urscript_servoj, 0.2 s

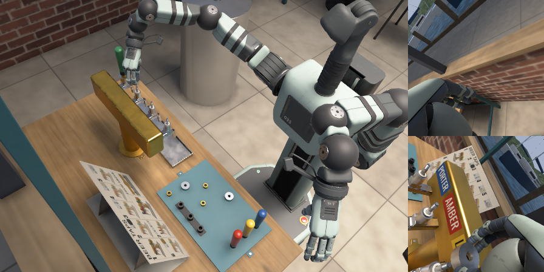R joints 145 65 39 57 70 -50 -132, 478 -510 317, 6 6 -100, 76 64 9, 29, tips 13 18 104, 20 60 105, 5 60 105, -8 36 47. L joints 166 4 16 71 73 -48 -13, 498 301 542, 1 0 -100, -66 -75 -1, 81, tips 13 10 103, 18 -89 104, 3 -89 105, -11 -90 102. Torso joints 690. Base. Camera 862 337 1237, -39 -43 -81, -80 60 7
servoj([2.5221, 1.1421, 0.6784, 0.9940, 1.2303, -0.8645, -2.3000]) # right
rq_move(162) # right
set_thumb([0.013, 0.018, 0.104]) # right
set_index([0.020, 0.060, 0.105]) # right
set_middle([0.005, 0.060, 0.105]) # right
set_ring([-0.008, 0.036, 0.047]) # right
servoj([2.8919, 0.0715, 0.2808, 1.2371, 1.2722, -0.8353, -0.2267]) # left
rq_move(0) # left
set_thumb([0.013, 0.010, 0.103]) # left
set_index([0.018, -0.089, 0.104]) # left
set_middle([0.003, -0.089, 0.105]) # left
set_ring([-0.011, -0.090, 0.102]) # left
set_torso([0.690])
set_base([0.000, 0.000, 0.0000])

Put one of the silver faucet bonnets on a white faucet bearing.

servoj([2.5137, 1.1668, 0.6879, 1.0197, 1.2135, -0.8423, -2.2903]) # right
rq_move(209) # right
set_thumb([0.014, 0.026, 0.103]) # right
set_index([0.019, 0.057, 0.104]) # right
set_middle([0.005, 0.057, 0.104]) # right
set_base([0.000, 0.000, 0.0001])
